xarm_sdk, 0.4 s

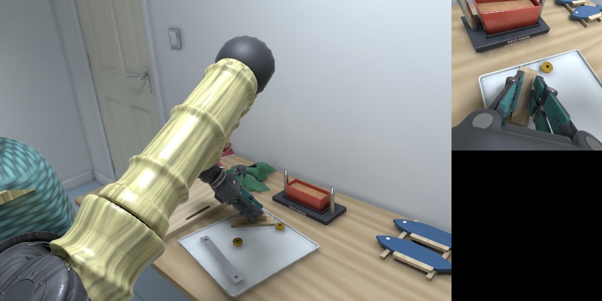R 760 58 50, 43 -49 -76, -75 -66 0, 21. Base. Camera -14 -638 730, 64 66 -41, 69 -72 -9
arm.set_servo_cartesian([760.5, 57.7, 49.9, 179.7, -40.4, -48.3])
arm.set_gripper_position(161)
base.move(0.0, 0.0, 0.0)

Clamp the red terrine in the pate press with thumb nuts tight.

arm.set_servo_cartesian([761.6, 58.5, 90.7, 183.1, -37.8, -43.3])
arm.set_gripper_position(78)
base.move(0.2, 0.0, 0.0)
